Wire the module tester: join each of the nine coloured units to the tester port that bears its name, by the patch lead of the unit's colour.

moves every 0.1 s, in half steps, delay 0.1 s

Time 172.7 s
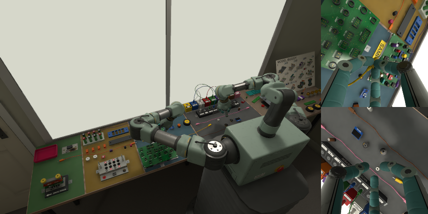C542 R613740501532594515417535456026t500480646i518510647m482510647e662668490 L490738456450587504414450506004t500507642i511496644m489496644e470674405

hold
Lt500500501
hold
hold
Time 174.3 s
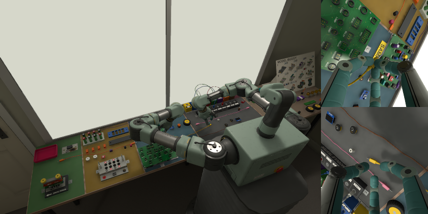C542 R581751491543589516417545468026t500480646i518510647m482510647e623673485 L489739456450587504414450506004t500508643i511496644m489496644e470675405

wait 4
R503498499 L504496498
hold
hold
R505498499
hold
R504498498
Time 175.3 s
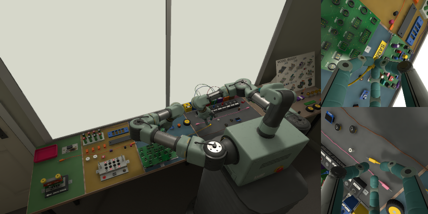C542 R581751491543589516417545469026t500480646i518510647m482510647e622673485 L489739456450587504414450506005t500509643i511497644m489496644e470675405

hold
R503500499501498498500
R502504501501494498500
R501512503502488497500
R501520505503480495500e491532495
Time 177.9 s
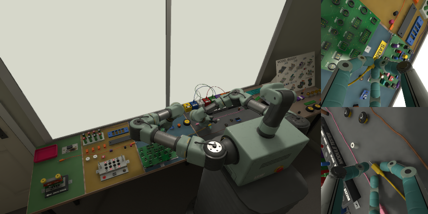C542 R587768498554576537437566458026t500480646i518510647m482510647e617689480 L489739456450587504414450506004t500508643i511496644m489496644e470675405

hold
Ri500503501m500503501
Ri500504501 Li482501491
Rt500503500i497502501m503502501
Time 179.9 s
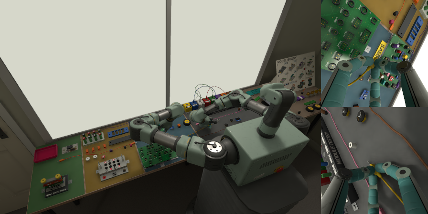C542 R587769498554575537438566458004t500493643i511503645m489503645e616690480 L489739456450587504414450506005t500508643i511496644m489496644e470675405

R499456497494500510500
R499444495493500512500t500504498i482495489m518497490
R499442495493500512500
R500450496494500510500
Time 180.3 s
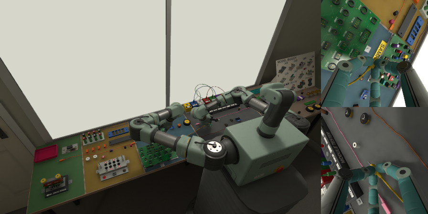C542 R586763498550579535434561456004t500493643i511503645m489503645e619685482 L489739456450587504414450507005t500508643i511496644m489496644e470675405

R499468497496500507500i481495489
R501482498
Ri481496489
hold
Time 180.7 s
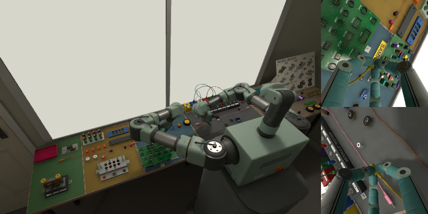C542 R586758497547582533432557454004t500493643i511503645m489503645e622680484 L489739456450587504414450507005t500508643i511496644m489496644e470675405

Rt500503498m519497490
hold
R503490499499502502500m518498490 L504496500501498498500
R503476499499504506500 L505494503503494495500
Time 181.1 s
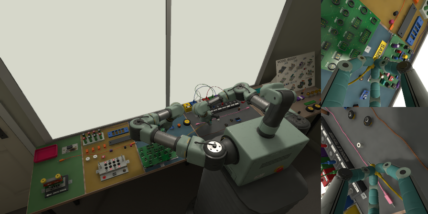C542 R586758497547582533432557454004t500493643i511504645m489503645e622680484 L489739456450587504414450506005t500508643i511496644m489496644e470675405

R503448502502510513500t500503499 L509492508506490490500
R504416505502516520500m519497490e541446518 L512488514512484484500
R505396510501520529500t500502499i481496489e555432522 L520486524515478479500
R508396514502524536500e569432521 L530484539518474474500
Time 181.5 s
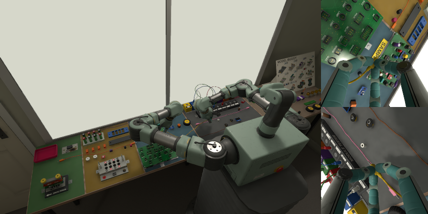C542 R586750498543585531426552459004t500493643i511504645m489504645e625675485 L491738458455589505410455499005t500508643i511496644m489496644e470675404

R511412521502528539500m519498490e577452519 L543482556520470470500
R512438526503530542500e581478516 L554480573521470469500
R514460532503530542500e581498514 L561480584522470467500
R514474534503530542500 L567478590522470467500
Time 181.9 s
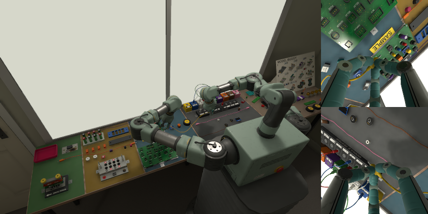C542 R587736501528592526411535472004t500493643i511504645m490504645e637665489 L497736467470595509406472480005t500508643i511496644m489496644e471675407

R514478534503530542500t500501499i480497489 L566478592522470467500
R513480533503530542500 L567478590521470469500e534520549
R513480533503530542500t500501500 L567478590523470470500
R514480532503530542500 L568480588523470470500
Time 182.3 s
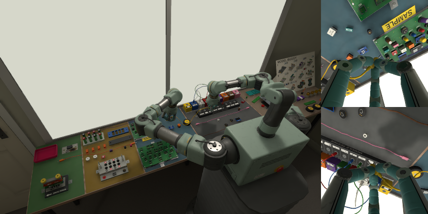C542 R588733507510596525402513488004t500493642i511504645m489504645e651666490 L508733483485598516408493462005t500508643i511496644m489496644e476676414

R514480532502530543500 L567480590524468468500
R514478532502528543500 L567480590522468467500
R514480532503528542500 L567480590522470467500
R514480532503528542500 L567480590522470467500t499500500
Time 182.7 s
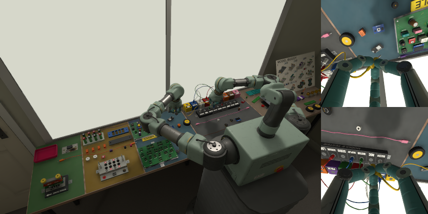C542 R589731513491596526401489505004t500493643i511504645m489504645e663670490 L520730498499596527417514446005t500508643i511496644m489496644e482679422

R512480531503530542500 L565480589523470470500
R512482531503530542500 L565480589523470470500
R511482532503530542500t501500500 L567480587523470470500
R512482531503530542500 L568482588522470467500
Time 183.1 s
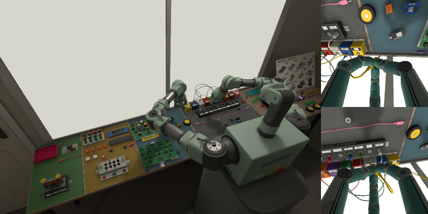C542 R591728518474592530408467521004t500493643i511504645m489504645e674674488 L531728513510591539431535436005t500508643i511496644m489496644e489682429

R509486531505530543500 L567484587522468467500
R507496530505530543500 L564486588522468467500
R500522531503528542500 L556504581524468468500
R495558532501528540500 L544530574524470468500
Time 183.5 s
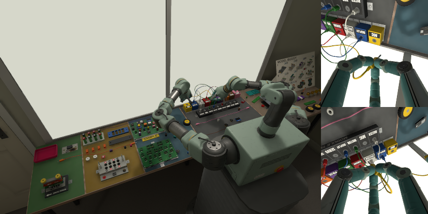C542 R592726524459583538423446534005t500493643i511504645m489504645e683680484 L542725529518583552452554431005t500508643i511496644m489496644e498686435

R486588531502526536500 L531562561522472471500
R481608528504522533500m520499489 L516584552521474473500i482501491
R477606523503516525500t500499500 L507592539516478477500
R478596517504512516500 L503588530512486484500
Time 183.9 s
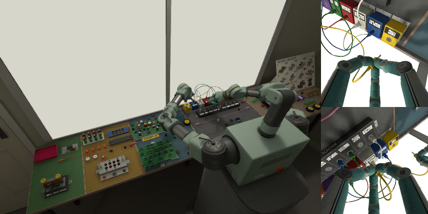C542 R589740530449573545441432544005t500493643i511504645m490504645e686693480 L547735540522573564473568432005t500508643i511496644m489496644e505696437

R480578514502506508500 L504574521507492492500
R483562509 L505558515
R489542507t500500501 L504540509t500495497i486506492m513506493
hold
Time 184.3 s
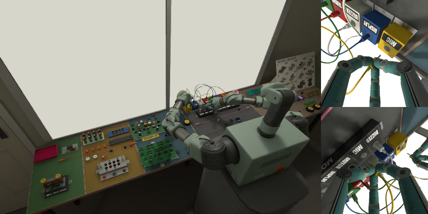C542 R586753533446570548447428545005t500492643i511504645m490504645e683704478 L548747544522570568480572433005t500508643i511496644m489496644e511705437

Lt500496497m514506492
Rt500507496i483493490m516493491 Lm514504492
Li485504492m515503492
hold
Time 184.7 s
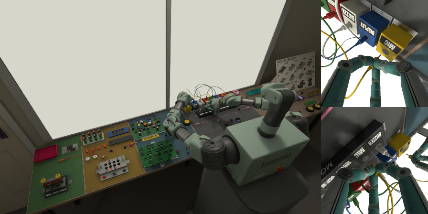C542 R586755533446570548447428545004t500493643i511504645m489503645e682706477 L548749545522569568480572434003t500506642i511497644m489497644e513706437

Lt500498499
Li485503492
R497496498 L498496496
R495496497 L496496495
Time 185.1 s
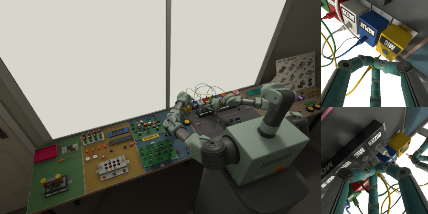C542 R586755533447570548447428545004t500494643i511503645m489503645e682706477 L548749545522570568480572434003t500506642i511497644m489497644e513706437

Li484503492
hold
Lm515502492
hold
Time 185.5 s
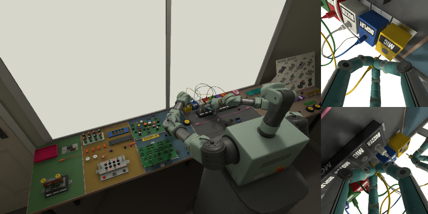C542 R585755533447570548447428545004t500494643i511503645m489503645e681706477 L548749545522570568480572434003t500506642i511497644m489497644e513706437

Lm516502492
hold
R501500494 L501500491i484502491
R503502490499502497500 L502504489
R506506487498502496500 L502510485498500499500i483502491
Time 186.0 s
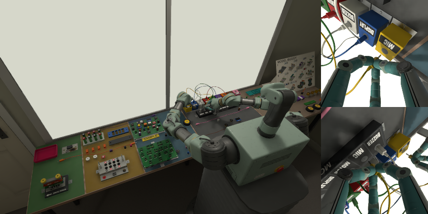C542 R585755533446570548447428545004t500494643i511503645m489503645e681706477 L548749545522569568480572434003t500506642i511497644m489497644e512706437

R506506487 L504510486t500499499
R504506493498500496500 L501508491
R500504500 L499506497
R498502503 L498504503t500499500
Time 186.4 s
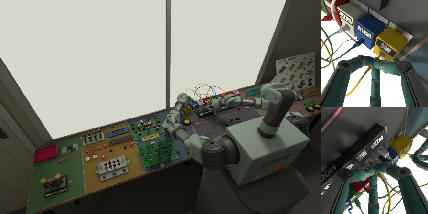C542 R586757532448571547446430546004t500494643i511503645m489503645e682707477 L548751543522570568480571433003t500507642i511497644m489497644e512707436

R495502504 L500502504m517502491
R497504501 L499504502
R498506499 L498506499
R499510497 L500508496
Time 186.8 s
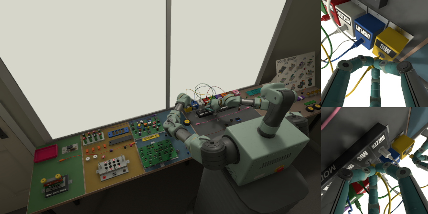C542 R586758533448572547445430546004t500494643i511503645m489503645e681707477 L548752544523570568480571433003t500507642i511497644m489497644e513707437

R500510496 L500510496
R500508496
hold
Lt500501500i482502491
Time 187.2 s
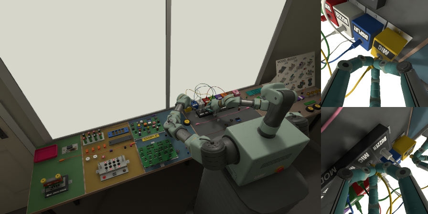C542 R586759533448571547445430546003t500494642i511503645m489503645e681708477 L548754544522570568480572433003t500506642i511497644m489496644e514708436

hold
hold
R499508497t500511494i476489484m523489484 L500506496t500494497i476507484m524506484
R499514497t500513492i473488481m526488481 L500512496t500491495i473508481m527508481
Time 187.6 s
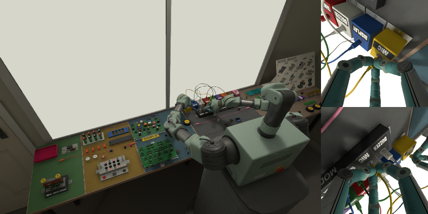C542 R586759533448571547445430546003t500494642i511503645m489503645e681708477 L548754544523570568480572433004t500507642i511496644m489496644e514708436

R499516497 L500514496
L501512498t500493496
R499506497 L501506498i472508481
R498502499m525488482 L501502498t500496498i479508487m520508487
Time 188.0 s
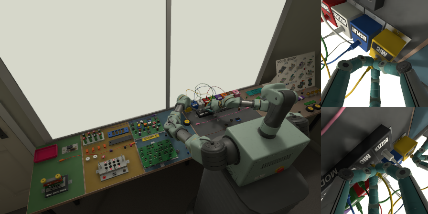C542 R586760533448571548445430546002t500496642i511504645m490503645e680708477 L548755544522570568480572433002t500505641i511496644m490496644e514709436

Rt500506496i480491487m519492488 L501500498t500499499i492502496m508502496
Rt500495502i494499497m506499497 Lt500501500i501500500m499500500
R499502497t500487504i503505501m496505501 Lt500502500i501499500m499499500
Rt500486505i505506502m495506502
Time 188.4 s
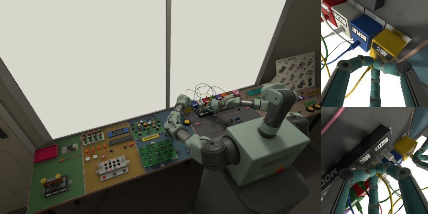C542 R586760533448571547445430546003t500495642i511504645m489503645e680708477 L548755544523570568480572433004t500505641i512496644m489496644e514709436

Rt500488504i504506501m494506502
R499494497t500496502i503504501m495505502 L502494497
R499482497t500498501i501501500 L500480496
R498472499i500499500 L501466498
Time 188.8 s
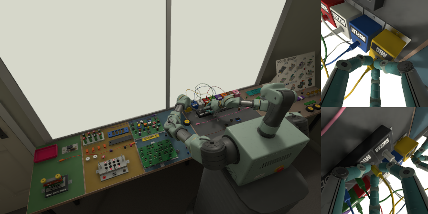C542 R586760533449572547445430546020t500483646i516510647m484509646e680708477 L548755544522570568480571433006t500507641i513496644m487495644e514709436

R498468499 L501462498
R498474499m500499500 L501468498
Rm501498500 Lm502500500
Rt500501500m502498499 Lt500502501i500499500m500499500
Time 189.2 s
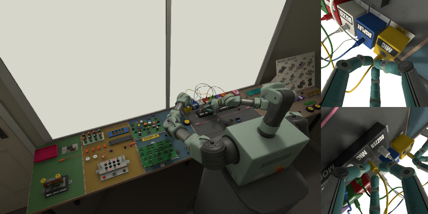C542 R586757533449572547445430546023t500481647i516509647m482511647e681706478 L548751544523570568480571433006t500507641i513496644m488495644e513707437

Lt500506503i501497501m498498501
Rt500505500i497498500m504497500 Lt500505505i500498502m499498502
R499496497t500506500i496498500m504497500 Li499499502m500499502
Rt500506500i496498500m504497500 Lt500500503m501499502
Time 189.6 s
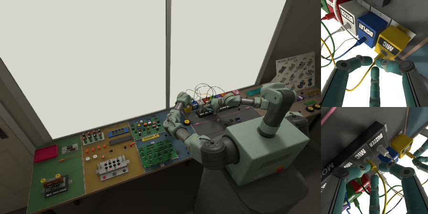C542 R586756533449572547445430546019t500483647i515509647m484509647e681706478 L548750544523570568480571433011t500512644i513494645m487494645e513706437

Rt500506500i496497500m505497500 Lt500501501i497501501m503501501
Rt500506500i496497500m505498500 Li496502500m504501500
Rt500506500i496497500m505498500 Lt500502500i496502500m504502500
Rt500506500i495498500m505497500 Li495502500m504502500
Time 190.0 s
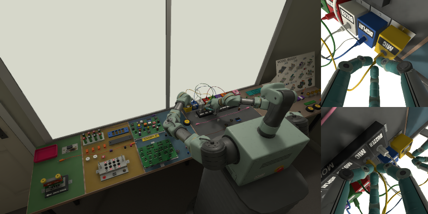C542 R586756533449572547445430546007t500490647i511506647m490506647e681706478 L548750544522570568480571433009t500513647i511494647m489494647e513706437

Rt500501499i495498499m505497499 Li496502500m502501500
Ri495497500 Lt500496498i495503497m505503497
Rt500508496i492495495m509495495 Lt500486493i484509489m516509489
Lt500479488i475514480m526514480
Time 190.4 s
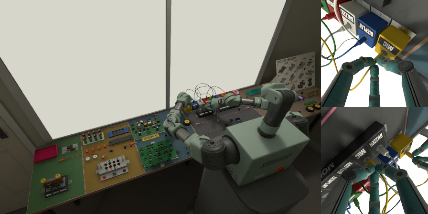C542 R586756533449572547445430546001t500492647i508504647m493504648e681706478 L548750544523570568480572433006t500514647i508496647m491495647e513706437

Rm508496495
Rt500509496i492496495m508495495 Lt500488493i481510486m520511486
R499502497t500510495i491495494m509494494 L499504497t500493497i486507491m514507492
R500506496i490494494m510493493 L500508496t500498500i491504495m508504496
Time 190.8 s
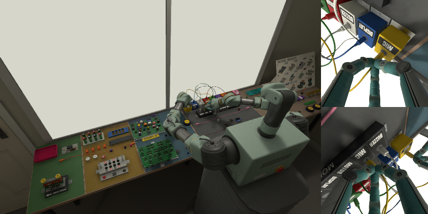C542 R586756533449572547445430546000t500494647i507504647m494504647e681706478 L548750544522570568480571433000t500507643i506497646m493497645e513706437

R503508495t500511494i489493493m512493492 L498510492t500500501i494502497m505502498
R505510491t500511494i488492492m513492491 L497514489m506503497
R507516492t500512493i487491491m514491490 L496520488t500499499i493503496
R504524493t500512493i486490490m515489490 L496526491
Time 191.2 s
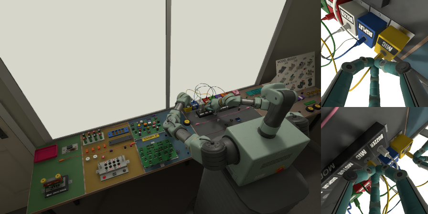C542 R586756532448571547446430546000t500495647i507505647m494505647e681707477 L548750544523570568480572433001t500508645i508496646m492496646e512707436

R505530496t500513493i485489489m516489489 L499528495t500498499
R505534496t500513492i484488488m517488488 L499532495t500497499i492505496m508505496
R503532495t500514492i483488487m518487487 L500528496i491506495m509506495
Rt500514491i482487486m519486486 L500524496t500496498i490507494m510507494
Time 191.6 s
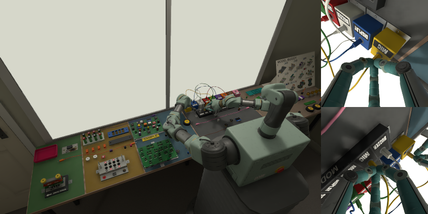C542 R587758532448570548446429545000t500497646i507506647m494507647e682708476 L547753543523569569480572434001t500507644i507494646m493494646e512709436

Rt500514491i481486485m520485485 Lt500496498i489509493m511508493
Rt500514491i480485485m521484484 Lt500496498i488510492m512509492
Rt500515490i479484483m522483483 Lt500502501i495505497m505505497
Rt500516490i478484483m522483482 Lt500503502i496505498m504504498
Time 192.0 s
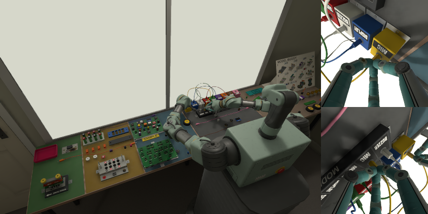C542 R587758532447570548447428545000t500498645i507507647m494508647e682709476 L547753543523568569480573434000t500505644i507493647m493493646e513709435

Rt500517489i477483482m523482481
Ri476483481m524482480 Lt500497498i491508494m509508494
Rt500518488i475482480m525481479 Lt500490494i483513488m518513488
Ri474482479m526481478 Lt500489494i482514487m519514487
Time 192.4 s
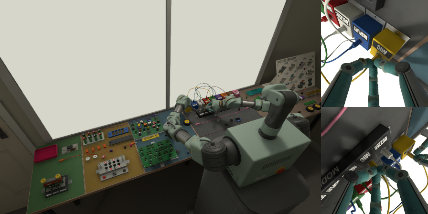C542 R587758532447570549447428545000t500499645i507508647m494508647e682709476 L547753542523568569480573434002t500507645i506493647m492493647e513709435

Rt500519487i473481478m527480477 Lt500491495i481514486m519514486
R499520497t500519486i473481476m528480475 L501518498t500499499i489509492m512509492
R499514497t500520486 L501512498t500505502i497505498m504504498
R499508497t500516488i475482479m525482478 L501506498t500506502i498504498m503504498
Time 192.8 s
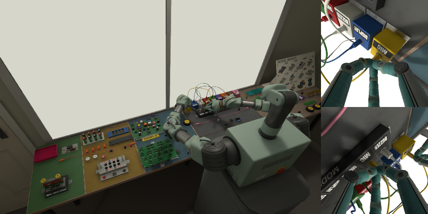C542 R587758532447570548447429545000t500499645i507507647m494508647e682709476 L547753543523568569480573434000t500504643i506494646m493493646e513709435

R499504497t500502495i489490490m511490489 L501502498t500509502i503501499m497501499
R499500497t500486500i505500498m494500498 L499500497t500512502i509497500m491497500
R500498496t500481501i511504500m488504500 L500498496t500512502i511496501m489496501
Rt500484503i512505502m487505502 L500494496t500508501i512496501m489496501
